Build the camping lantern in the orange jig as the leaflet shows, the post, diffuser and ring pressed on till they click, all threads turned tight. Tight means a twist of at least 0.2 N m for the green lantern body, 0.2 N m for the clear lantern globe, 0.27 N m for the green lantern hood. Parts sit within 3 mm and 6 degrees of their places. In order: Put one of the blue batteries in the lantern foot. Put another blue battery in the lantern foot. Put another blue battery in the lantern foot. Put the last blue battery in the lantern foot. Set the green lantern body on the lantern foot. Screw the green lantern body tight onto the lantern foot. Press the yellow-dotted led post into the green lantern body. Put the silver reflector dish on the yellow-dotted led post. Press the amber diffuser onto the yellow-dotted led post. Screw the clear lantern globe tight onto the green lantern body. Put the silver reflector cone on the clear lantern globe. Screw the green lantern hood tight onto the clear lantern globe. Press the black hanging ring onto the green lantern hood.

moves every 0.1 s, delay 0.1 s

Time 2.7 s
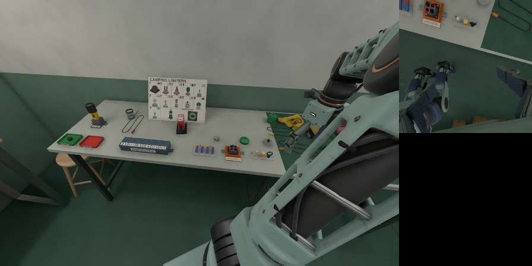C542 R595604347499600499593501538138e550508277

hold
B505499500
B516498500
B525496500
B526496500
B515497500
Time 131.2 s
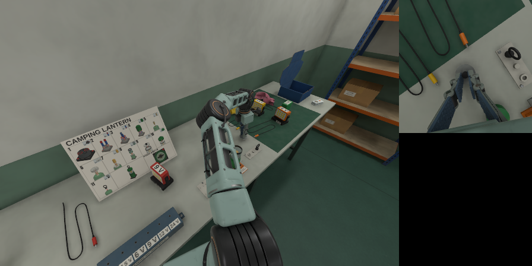C542 R571664430516598506532500405015e512576354

R499490497
R496480492
R493470487
R491462479e478470488
R488459473e474467484
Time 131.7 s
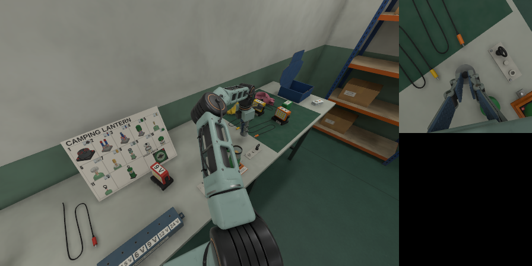C542 R569653426516598506533501405015e508569352

R485461469e472465479
R484466465e473467477
R482472461e471468473
R481477457e471470471
R480480455e472471467
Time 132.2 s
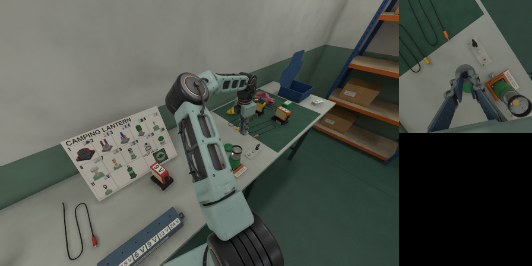C542 R560635407516598507533501406015e492550340

R479481454499500500500e473472465
R479484454e475475463
R479488455e478478463
R482494460e482484467
R486500468
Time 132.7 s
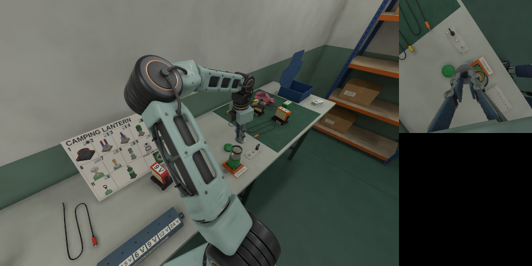C542 R549627382516598507533502406015e478534320

R491504481
R496504492
R499503498
R500502499
hold
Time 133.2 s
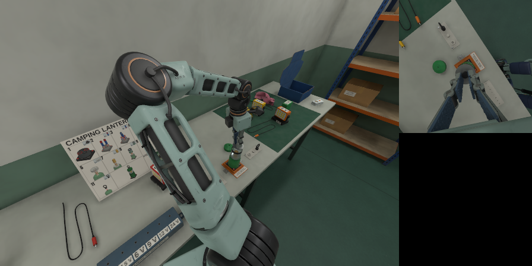C542 R545628374516599506533500406015e474531312

hold
R499502500
R499505499
R499507499
R500507499
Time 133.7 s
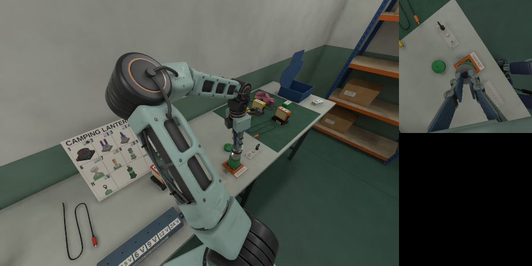C542 R545630374516598506533500406015e474531312

R500505500
R500504500
R500503500
R500503500
R500504500
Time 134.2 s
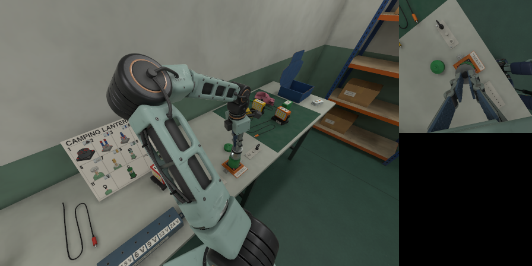C542 R545632374516598506533500406015e474532313

R500505500
R500505500
hold
hold
R500501500
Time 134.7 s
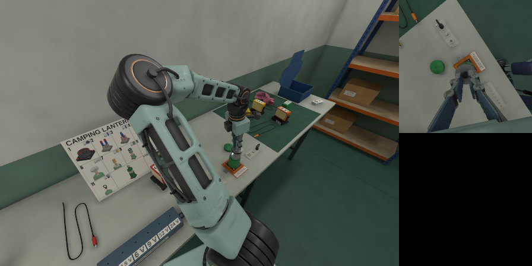C542 R545633374516598506533501406015e474532314

hold
hold
R500501500500500500515
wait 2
R500500500
hold
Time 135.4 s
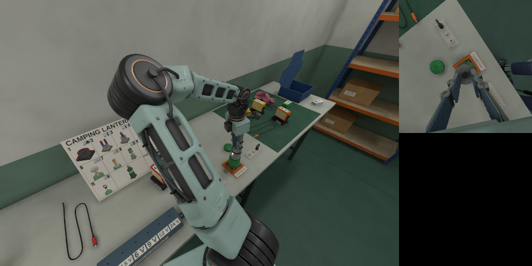C542 R545633374516598506533501406030e474532314

hold
R500499500500499500500
R500494501499497500500
R500490503498492500540
R500488509496481500540e510493501
R499489518495469500540e517491505
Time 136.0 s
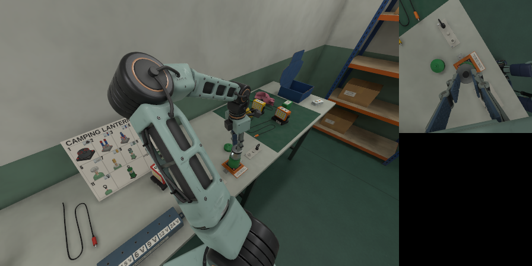C542 R545631375516599506539499408030e475531313

R499493527493459500540e524492512
R499498532492453501535e528497518
R499501535493450501500e529500520
R499505533494450501500e527503520
R499512527495451501500e525505519
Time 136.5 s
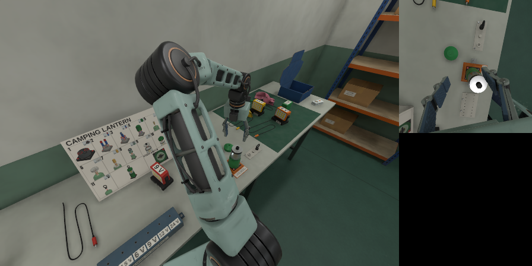C542 R545628389510599504592492462082e488529320

R499520523495450502500e524507519
R500526519496450502500e523508518
R499530516497450502500e522510517
R499532514497450502500e522512517
R499533513498453502500e521513517
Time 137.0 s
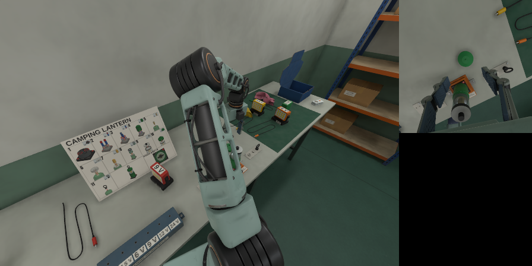C542 R544640401504600501585496552082e501534331

R500532511499462502500e518513515
R500528508500471502500e513513513
R500521505500484501500e507510508
R499513501500494500500
R499505500
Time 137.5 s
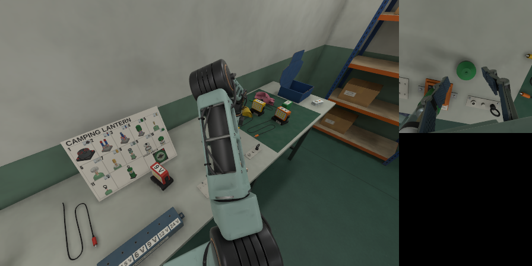C542 R544655406500600500538500593082e509541339

R500501500
hold
hold
R501503500
R503506500
R503512500
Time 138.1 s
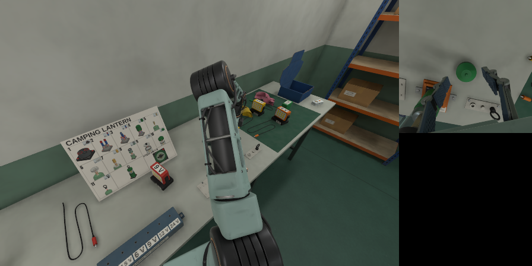C542 R544657407500600500537500593082e509542340

R503517500
R502520500
R501519500
R500513500
R500507501500500500470
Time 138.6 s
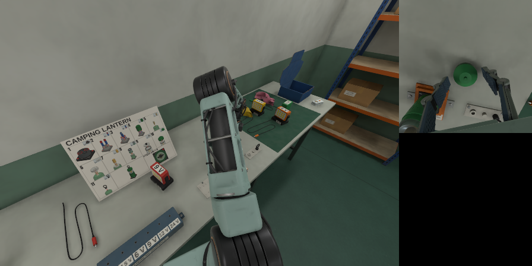C542 R545666406500600500537500593082e511546343

R499503500
hold
R500500500
hold
hold
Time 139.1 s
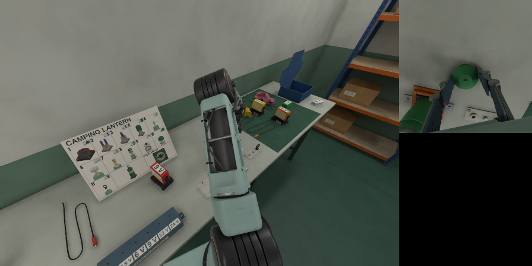C542 R545668407500600500537500593059e511547343

hold
R500496500500499500493
R500490499500498500504
R500480497500492500500
R500470494500485500500
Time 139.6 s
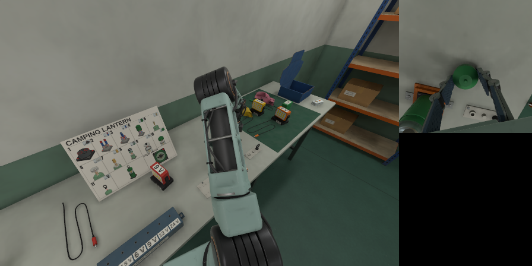C542 R545665406500600500534500594059e511546343

R500461489500477500500e501472480
R501455484500471500500
R501453481499468499500
R501454480499467499500
R501457477499467500500
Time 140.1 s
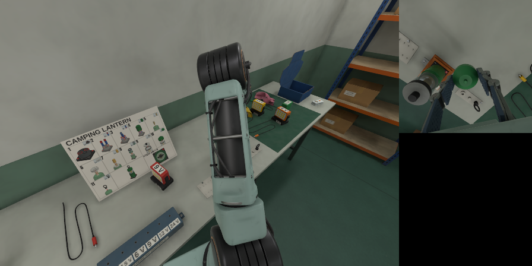C542 R545642399500600501484499599059e513530331

R501462474499468500500
R502472467499468500500
R501482461499468500500
R501494462499473500500e504482470
R502502469499479499500
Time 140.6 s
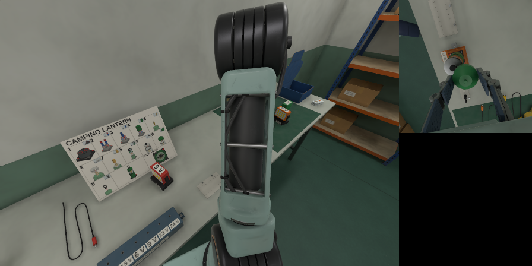C542 R546626381500600501431499572059e518515311

R501506482499487500500
R500505491499494500500
R500503497
hold
R500500500500500500500
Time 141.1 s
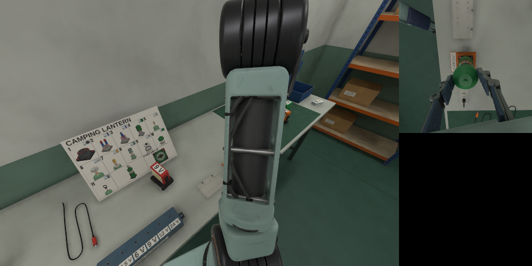C542 R546629374500600500419500559059e519511305

hold
R500501501
R501503501
R501505502
R501508501
R500511501
R500510500
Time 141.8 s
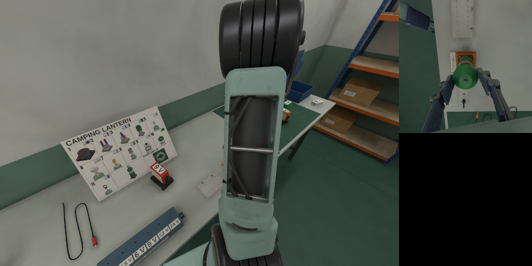C542 R546631375500600500420500559059e519512307

R500507500
R500505500
R500505500500502500500
R499504500500512500500
R499504500500523500500
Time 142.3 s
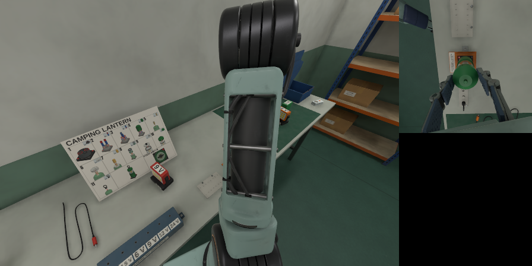C542 R546634375500600501420499560059e520513309

R500504499499535500500
R500502499500543500500
R501502499500549501500e487503505
R501502500500552501500
R501502501500555500500
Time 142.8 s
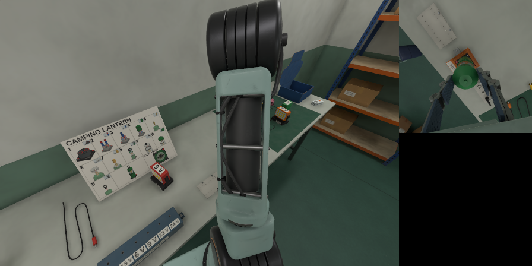C542 R546635375500600501475499597059e515514310

R501502501500555500500
R500502501501555500500e483506505
R499502500501555500500
R500502500501554500500
R501502500501555500500e482508506
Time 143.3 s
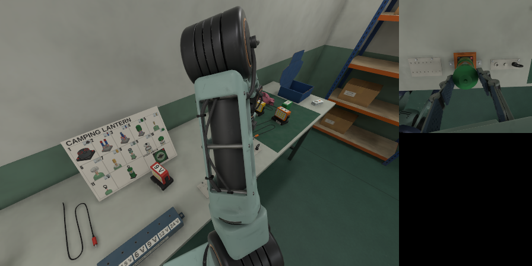C542 R546635375500600500569500572059e507517313

R501502500501555500500
R501502500501555500500
R501502500500555500500e479512508
R500502500500555500500
R500502500500554500500e478515509
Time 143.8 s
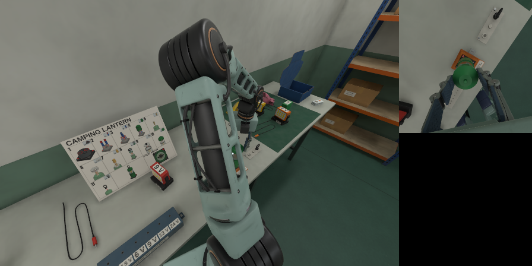C542 R546635375499600500597501478059e498521316

R501502499500555500500
R500502500500555500500
R500502500501555500500e479518510
R500502500501554500500
R500502500501555501500
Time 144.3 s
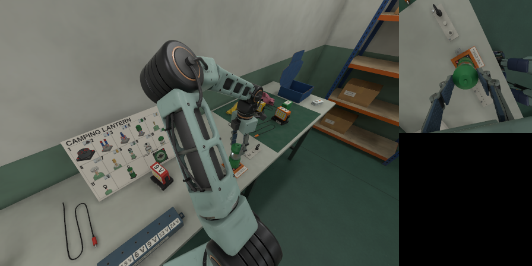C542 R546635375500600500532500405059e487530321

R500502500501555501500e483522509
R500502500501555500500
R500502500501555500500
R500502500501555500500e485522509
R500502500501555500500
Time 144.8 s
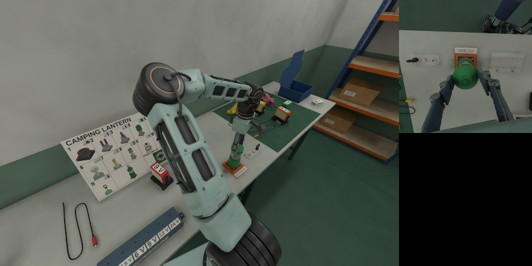C542 R546635375500600500436500424059e478540325

R500502500500556500500
R501502500500555500500e489522507
R500502499500554500500
R500502499500554499500e489522506
R500502499500554499500
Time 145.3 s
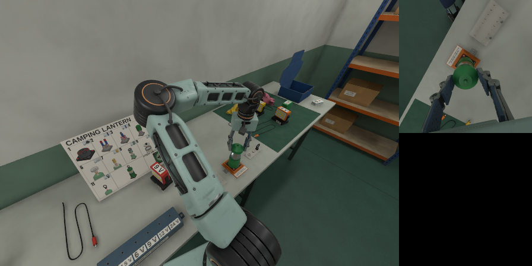C542 R546635375499600500401499515059e473551330

R500502499500548500500e493519506
R500502499500541500500
R500502499499535500500e493527508
R500502499499521500500e494527508
R500502499499508500500
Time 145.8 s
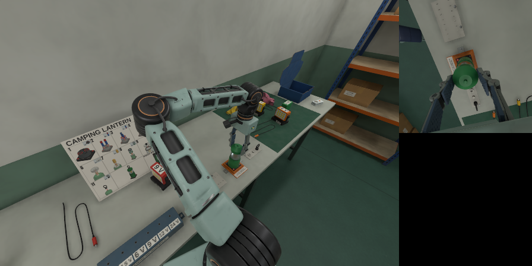C542 R546636375500600501445499583059e469562333

hold
hold
R500502499499500500511
hold
hold
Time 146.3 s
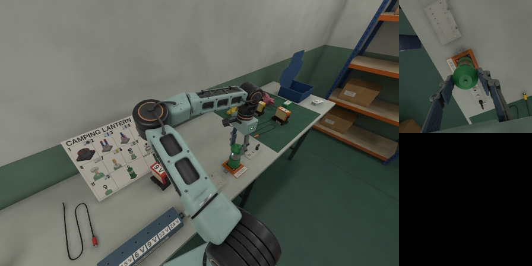C542 R547636375500600501451499587060e468565334

hold
R499500500500497500500
R500500500500484500500
R500499500500469500500e501492497
R500499501500458500500
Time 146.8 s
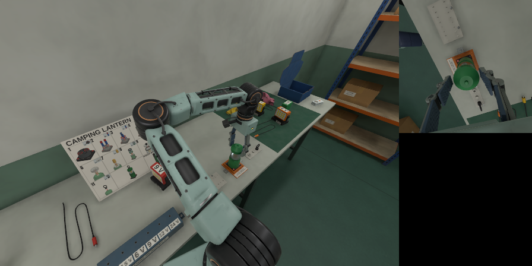C542 R546636374500600500442500581070e469564334

R500500500499451499500
R500500500500448499500e503485495
R500500500500447500500
R500500500499447500500
R501499500499447499500e506482494
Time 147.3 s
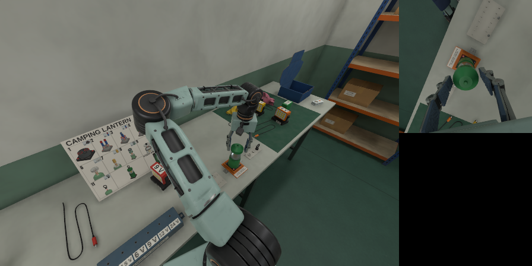C542 R546636375500600500400500505070e471556331

R500500500500446499500
R499500500500447500500e508482493
R500499500500448500500
R500500501500447500500e510482494
R500500500499447500500
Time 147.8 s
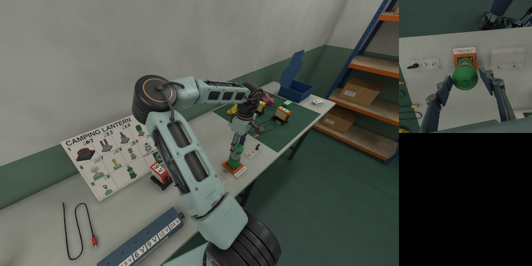C542 R546636375500600500443500418070e475545327

R501500500499447499500
R501500500500448499500e513481492
R500500500500448500500
R500500500500447500500e515482492
R501499500500447499500
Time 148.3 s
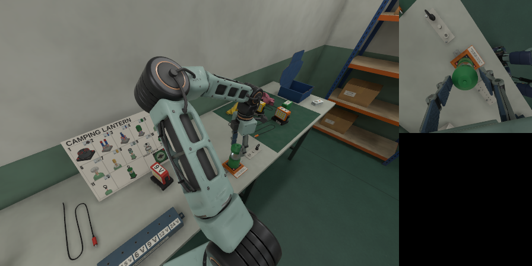C542 R546636375500600500538500408070e482535323

R500500500499448499500
R500500500499447500500e518484492
R500500500500447500500
R500500500500447500500
R500499500500447499500e518487492
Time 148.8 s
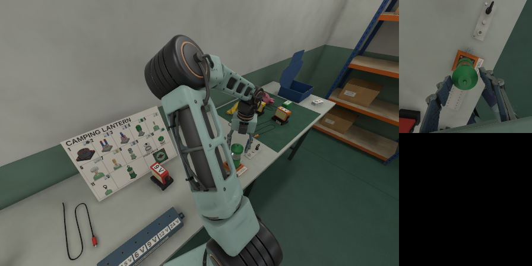C542 R546636374500600500598500482070e492525319

R500499501500448499500
R499500500499447499500
R501500500500447500500e517491494
R500500500500447500500
R500500500500448499500
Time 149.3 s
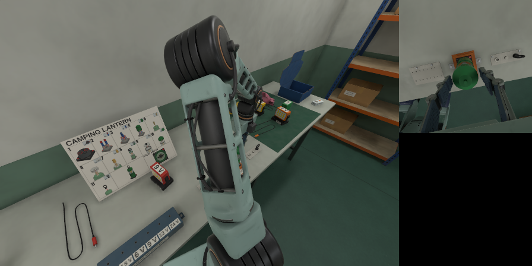C542 R546636375500600500567500574070e502519315

R500500500500447499500
R500500500499447500500e515495496
R500500500499447500500
R500500500500447499500
R500500500500448499500
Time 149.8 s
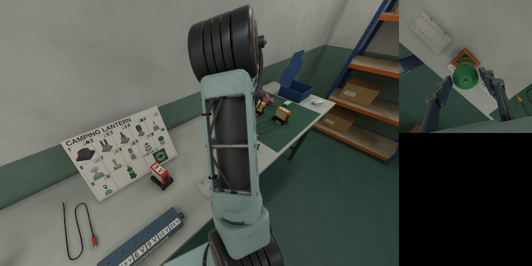C542 R546636375500600500474500596070e511516312

R500500500500451500500
R500500500500469500500
R500500500500489500500
hold
hold
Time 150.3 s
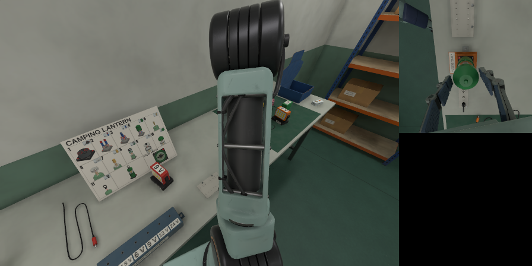C542 R546636375500600500419500559070e517514310

R500500499500501500483
hold
R500500500500500500500
hold
hold
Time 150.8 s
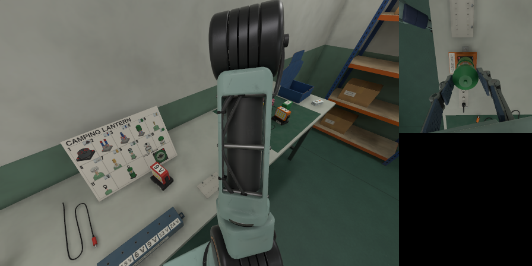C542 R546636375500600500419500559059e517514310

hold
R501500500500503500493
R501500500500515500504
R500500500500530500500
R500501500500543500500
